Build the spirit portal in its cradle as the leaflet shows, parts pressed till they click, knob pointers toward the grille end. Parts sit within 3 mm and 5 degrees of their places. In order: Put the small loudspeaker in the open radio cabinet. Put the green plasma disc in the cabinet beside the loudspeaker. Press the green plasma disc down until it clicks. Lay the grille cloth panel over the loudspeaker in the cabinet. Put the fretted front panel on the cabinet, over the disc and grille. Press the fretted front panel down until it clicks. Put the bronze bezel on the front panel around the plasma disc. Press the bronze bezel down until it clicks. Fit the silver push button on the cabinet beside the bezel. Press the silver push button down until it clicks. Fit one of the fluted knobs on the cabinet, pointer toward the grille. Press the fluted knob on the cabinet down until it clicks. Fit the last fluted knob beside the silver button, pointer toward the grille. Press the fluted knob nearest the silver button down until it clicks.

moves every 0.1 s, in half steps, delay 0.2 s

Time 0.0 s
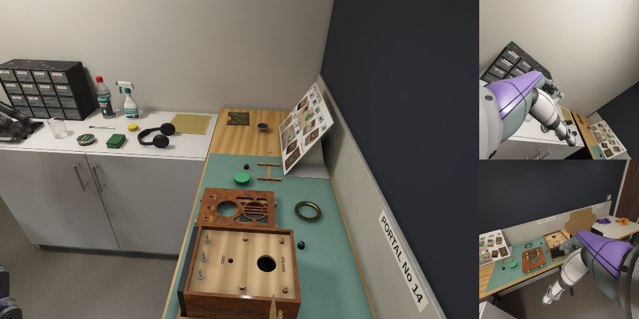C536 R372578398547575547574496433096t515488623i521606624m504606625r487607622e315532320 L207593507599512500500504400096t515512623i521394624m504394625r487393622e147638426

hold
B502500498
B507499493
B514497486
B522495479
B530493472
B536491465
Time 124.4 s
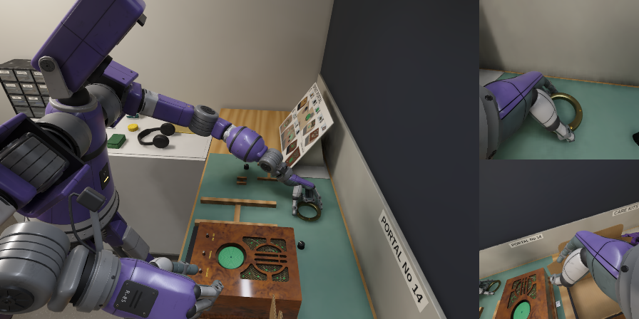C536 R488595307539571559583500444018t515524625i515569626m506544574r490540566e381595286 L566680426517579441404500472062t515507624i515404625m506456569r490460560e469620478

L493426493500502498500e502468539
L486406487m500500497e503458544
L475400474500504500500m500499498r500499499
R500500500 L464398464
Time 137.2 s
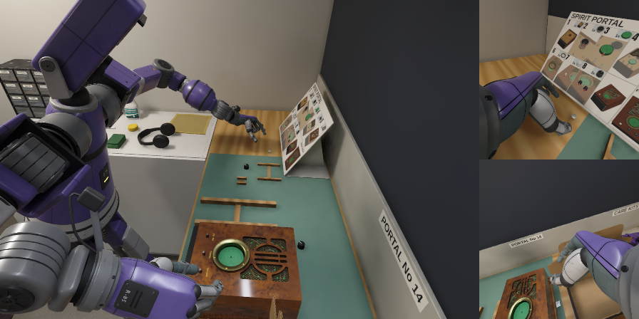C536 R489595307539571559583500444018t515524625i515569626m506544574r490540566e381595286 L527665527557573462444500417042t515493624i515414625m506457574r490460566e420596535

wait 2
L516522491t500495500i500504500
L532544482t500489500i500510500
L537552479t500488500i500512500
L534544482502500500500t500490500i500511500
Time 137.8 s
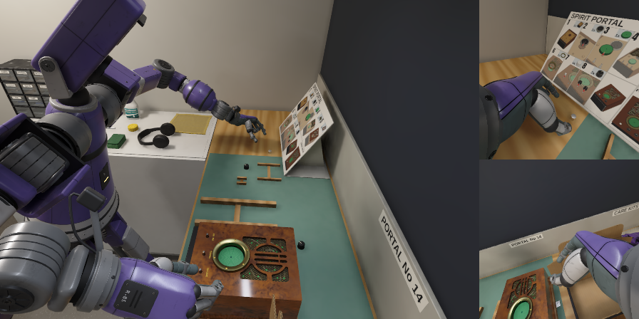C536 R488595307539571559583500444018t515524625i515569626m506544574r490540566e381595286 L528666527557573462444500417041t515492624i515414625m506457574r490460566e422597534

L526534485t500497500i500504500r500500499
L521528486t500502500i500502500r500501500
L519524488t500498500i500502500r500501500
L517524489t500495499i500507499r500500499
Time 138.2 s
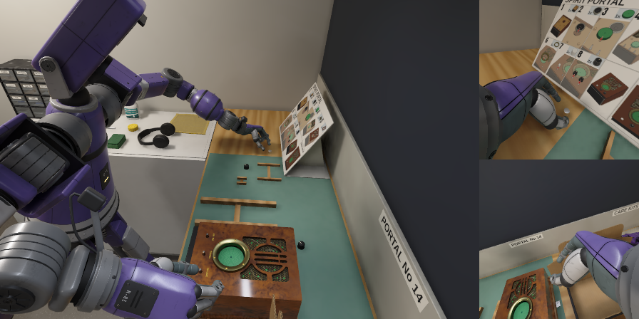C536 R489595307539571559583500444018t515524625i515569626m506544574r490540566e381595286 L535675523556573462444500417022t515480624i515427626m506457574r490460566e430605530

L509516494t500499500i500501500r500499500
Lt500497500i500503500
L500498500t500500501i500498500r500500501
hold
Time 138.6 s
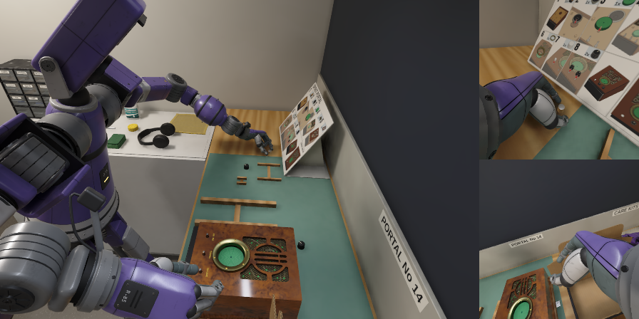C536 R489595307539571559583501444018t515524625i515569626m506544574r490540566e381595286 L539680521556573462444500417018t515478624i515431625m506457574r490460565e433609527

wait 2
Lt500494499i500504500
hold
Lt500494500
Li500504500
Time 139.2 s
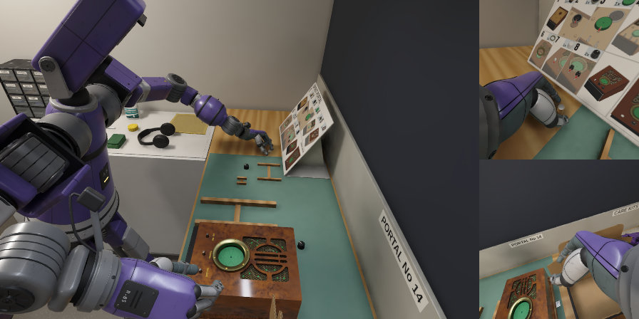C536 R489595307539571559583500444018t515524625i515569626m506544574r490540566e381595286 L539680521557573462444500417018t515477625i516430625m506457574r490460566e433609527

Lt500497500
Lt500496500i500504500
Lt500496500i500504500
Lt500496500i500504500
